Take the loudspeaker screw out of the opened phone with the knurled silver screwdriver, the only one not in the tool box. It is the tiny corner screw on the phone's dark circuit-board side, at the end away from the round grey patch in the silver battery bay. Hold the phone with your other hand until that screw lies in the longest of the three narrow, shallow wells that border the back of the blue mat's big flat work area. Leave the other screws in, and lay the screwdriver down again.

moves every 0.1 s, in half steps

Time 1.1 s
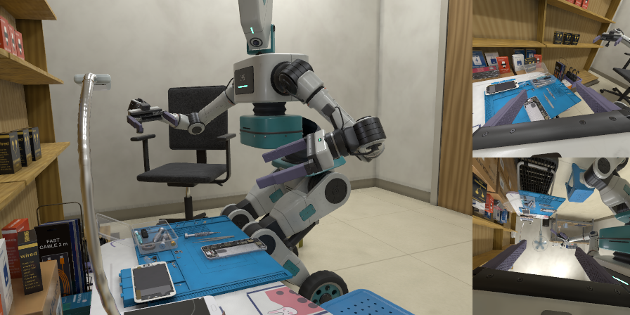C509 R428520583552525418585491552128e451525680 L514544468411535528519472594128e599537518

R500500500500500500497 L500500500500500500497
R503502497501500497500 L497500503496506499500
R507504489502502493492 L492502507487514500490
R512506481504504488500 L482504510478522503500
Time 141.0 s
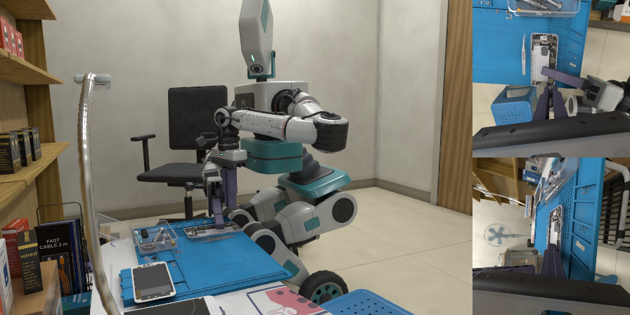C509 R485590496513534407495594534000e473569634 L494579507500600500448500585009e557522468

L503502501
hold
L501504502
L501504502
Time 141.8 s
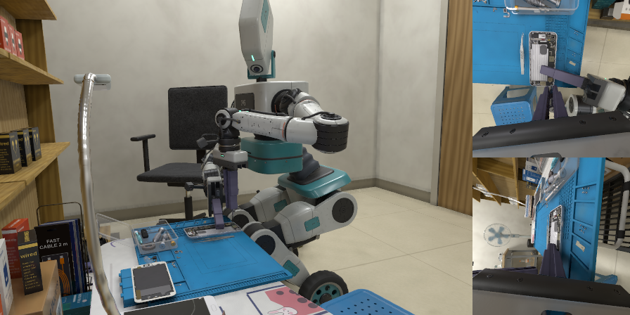C509 R485590496513534407495594534000e473569634 L494580507500600500448500585009e557522468

L500502500
L500502500
L500502500
hold
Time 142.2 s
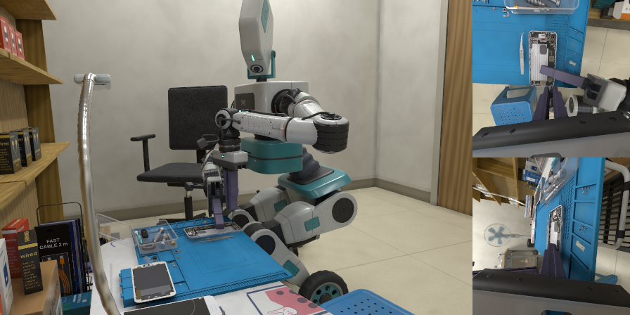C509 R485590496513534407495594534000e473569634 L494580507500600500448500585009e558522468

hold
hold
hold
hold
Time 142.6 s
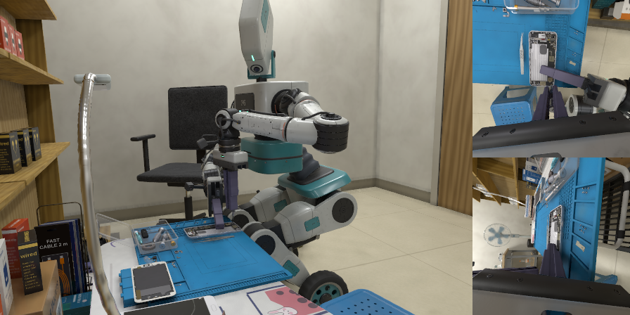C509 R485590496513534407495594534000e473569634 L494580507500600500448500585009e558522468

L500498500
L500494500
L497492497
L496494493
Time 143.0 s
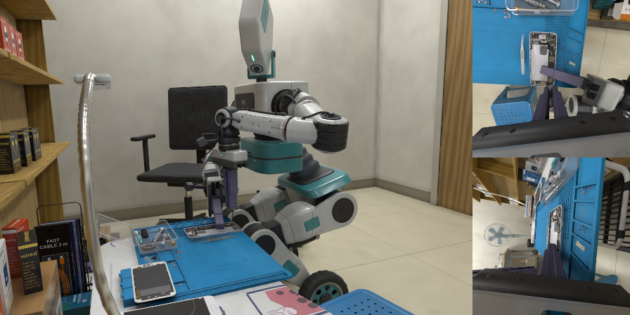C509 R485590496513534407495594534000e473569634 L494579507500600500448500585009e557522468

L496496495
hold
L501502502
hold
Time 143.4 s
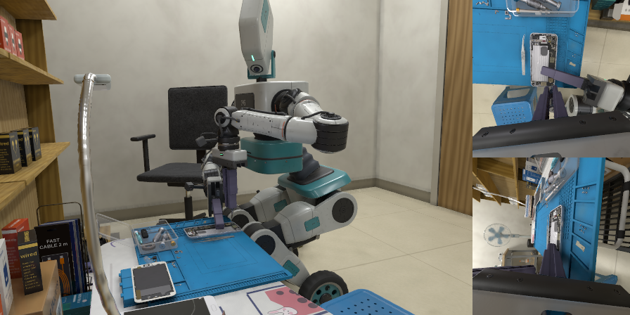C509 R485590496513534407495594534000e473569634 L494579507500600500448500585009e557522468

L503504501
L503504501
L501504504
hold
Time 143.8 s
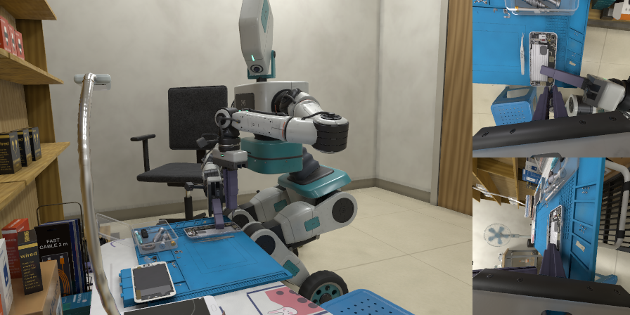C509 R485590496513534407495594534000e473569634 L494580507500600500448500585009e557522468

L503502501
L503502501
L500502500
L500502500
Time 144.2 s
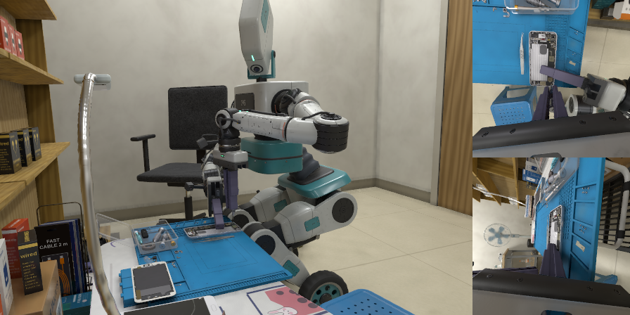C509 R485590496513534407495594534000e473569634 L494580507500600500448500585009e558522468

L500502500
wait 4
L500498500
L500494500
L497492497
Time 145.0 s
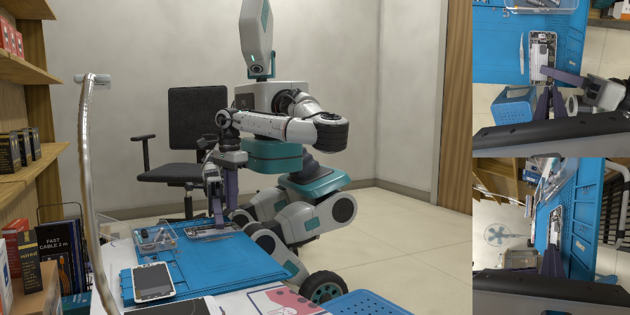C509 R485590496513534407495594534000e473569634 L494580508500600500448500585009e558522468

L496494493
L496496495
hold
L500502500
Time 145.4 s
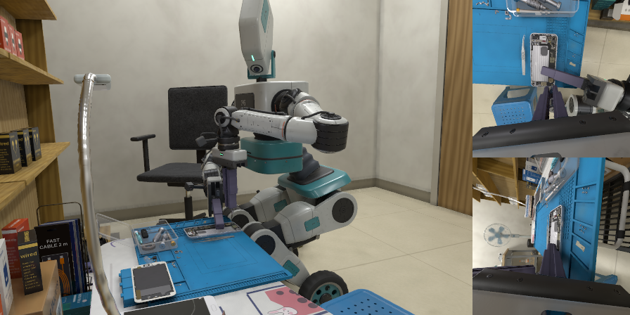C509 R485590496513534407495594534000e473569634 L494579507500600500448500585009e557522468

L501504502
L503504503
L503504503
hold
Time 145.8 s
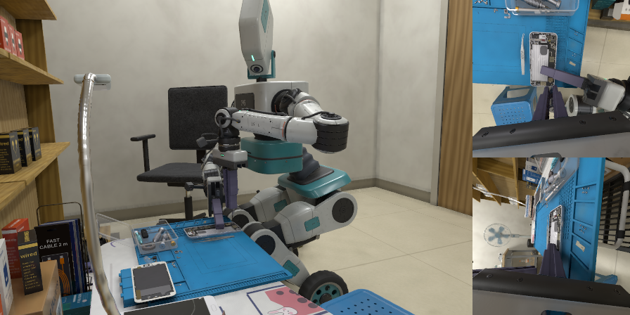C509 R485590496513534407495594534000e473569634 L494580507500600500448500585009e557522468

L501502502
L501502502
L501502502
L501502502
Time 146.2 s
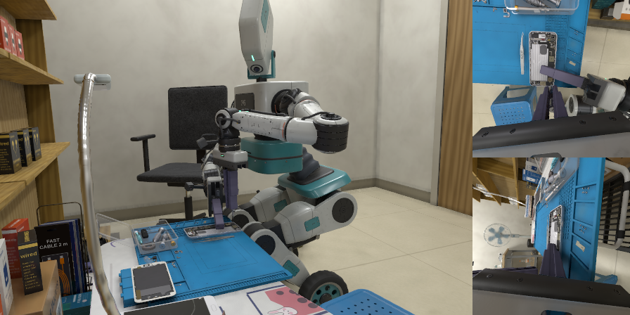C509 R485590496513534407495594534000e473569634 L494580507500600500448500585009e557522468

L500502500
hold
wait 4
L500498500
L500496500
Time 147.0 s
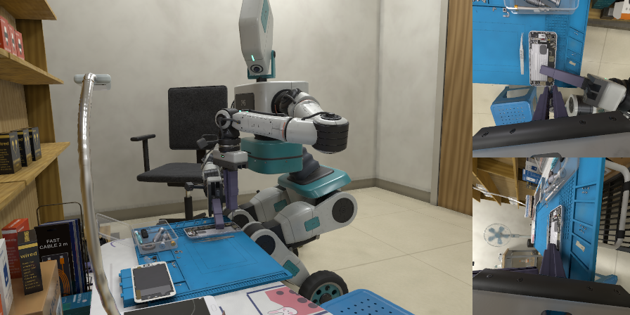C509 R485590496513534407495594534000e473569634 L494580507500600500448500585009e557522468

L499494496
L496492495
L496496495
hold
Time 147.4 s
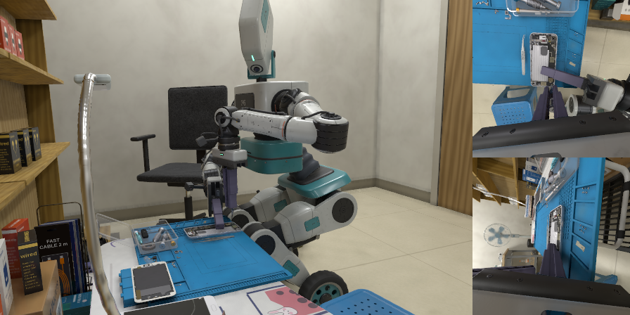C509 R485590496513534407495594534000e473569634 L494579507500600500448500585009e557522468

L500502500
L501502502
L503504503
L503504503
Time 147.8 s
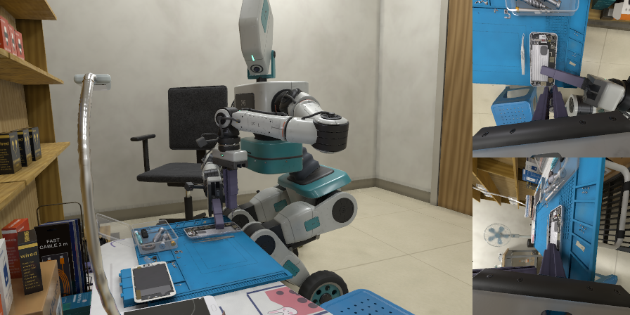C509 R485590496513534407495594534000e473569634 L494580507500600500448500585009e557522468

L501504502
L501502502
L501502502
L503502501
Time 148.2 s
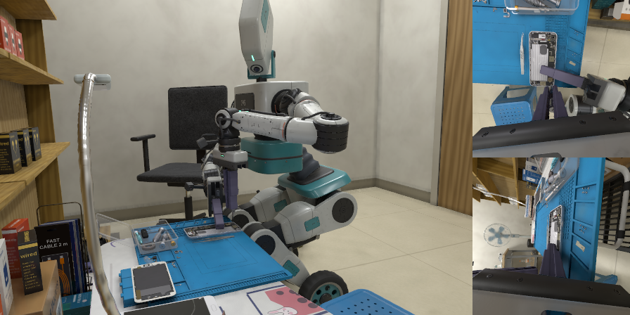C509 R485590496513534407495594534000e473569634 L494580507500600500448500585009e557522468

hold
L500502500
hold
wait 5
L500502500
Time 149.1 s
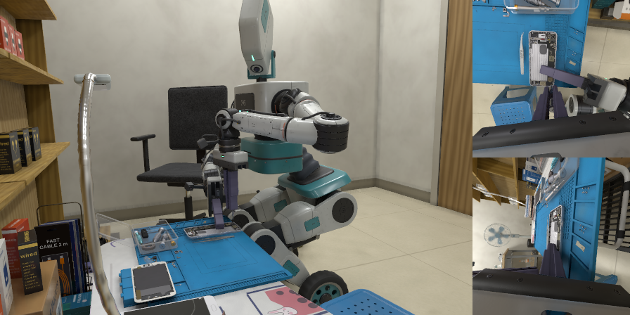C509 R485590496513534407495594534000e473569634 L494580508500600500448500585009e558522468

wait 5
L500504500
hold
hold
L500506500500498500500
L500506500500484500500
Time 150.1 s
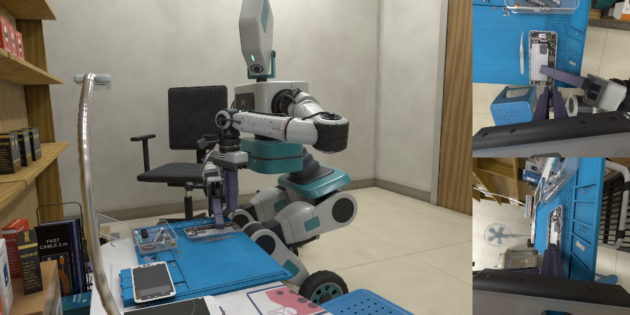C509 R485590496513534407495594534000e473569634 L494581508500600500446500584009e558522468

L500506500500468500500
L500506500500462500500
L500506500500462500500
L500506500500460500500
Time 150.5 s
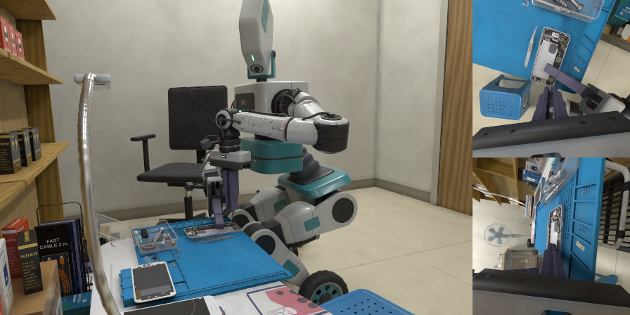C509 R485590496513534407495594534000e473569634 L494581508500600500425500566009e558523468

L500506500500460500500
L500506500500462500500
L500506500500462500500
L500506500500460500500
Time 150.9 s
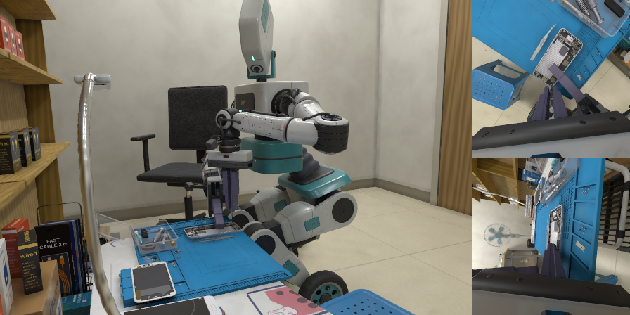C509 R485590496513534407495594534000e473569634 L494581508500600500409500542009e558523468

L500506500500460500500
L500506500500460500500
L500506500500462500500
L500506500500462500500
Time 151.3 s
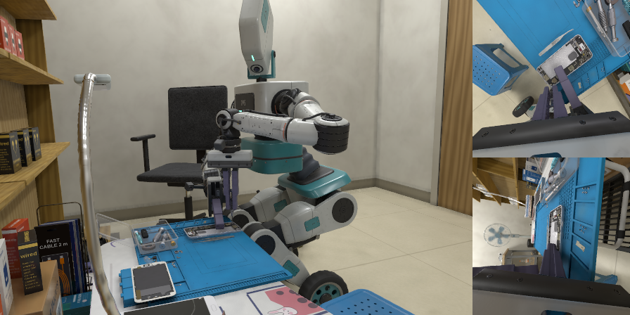C509 R485590496513534407495594534000e473569634 L494581508500600500401500514009e558523468

L500506500500464500500
L500506500500476500500
hold
hold
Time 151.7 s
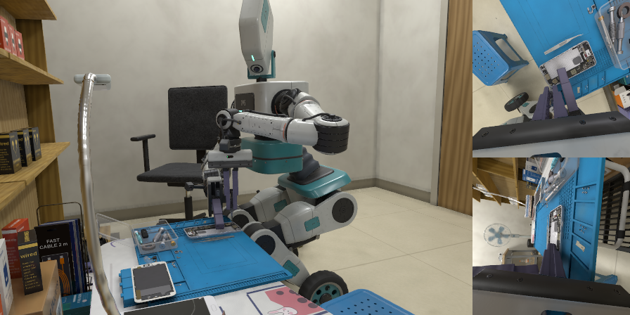C509 R485590496513534407495594534000e473569634 L494581508500600500400500500009e558523468

L500506500502476499500
L499506498502452499500
L500506500499444498500
L500506500499442498500
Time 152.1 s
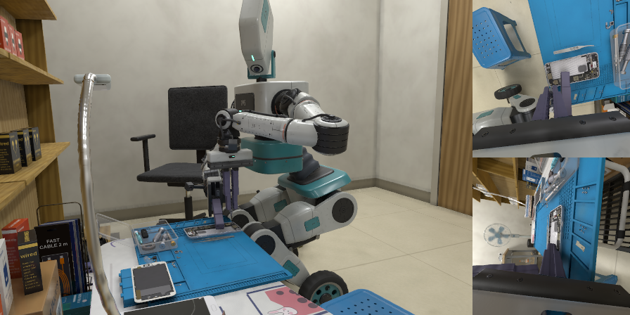C509 R485590496513534407495594534000e473569634 L494581508500600500405500468009e558524468

L500506500500442500500
L500506500500444500500
L500506500500444500500
L500506500500442500500
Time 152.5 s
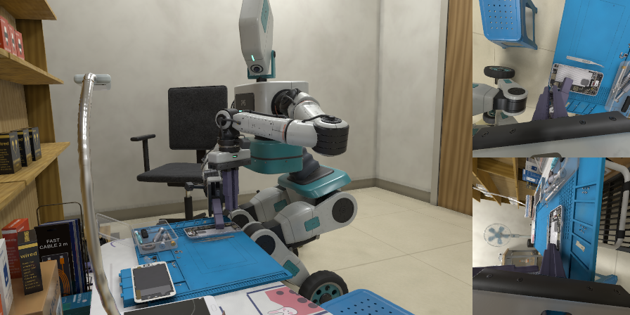C509 R485590496513534407495594534000e473569634 L494581508500600500427500432009e558524468

L500506500500442500500
L499506498500442500500
L499506498502442499500
L500506500500442500500
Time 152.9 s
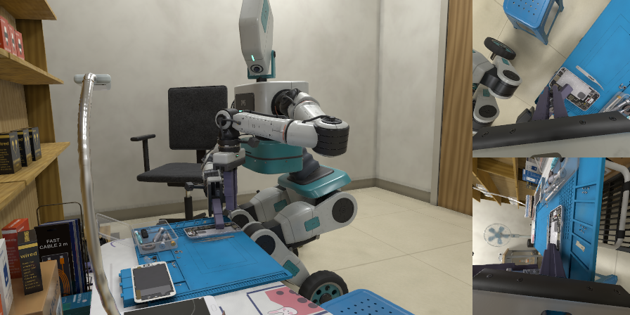C509 R485590496513534407495594534000e473569634 L494581507500600501462501407009e558525469

L500506500500444500500
L500506500500444500500
L500506500500442500500
L500506500500442500500
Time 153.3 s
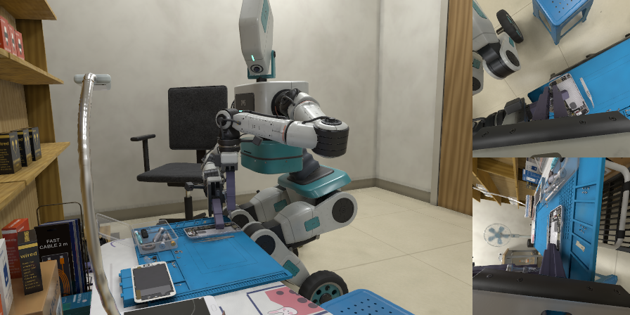C509 R485590496513534407495594534000e473569634 L494581507500600500504500400009e558525469

L500506500502442499500
L500506500502446499500
L500506500500466500500e500496500
hold
